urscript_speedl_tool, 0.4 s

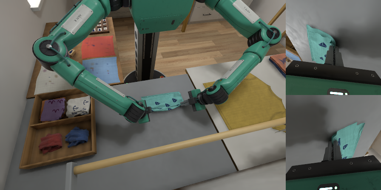R 46 693 318, 33 85 41, -22 -35 91, 3. L 258 692 370, -49 85 21, 23 36 -91, 3. Base. Camera 719, 2 85 52, 100 -3 0

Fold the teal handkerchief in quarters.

speedl(in_tool([-0.005, -0.027, -0.011, 0.02, -0.01, -0.01]), a=5) # right
rq_move(172) # right
speedl(in_tool([-0.006, 0.027, -0.009, 0.00, 0.00, 0.00]), a=5) # left
rq_move(173) # left
set_base([0.000, 0.000, 0.000])
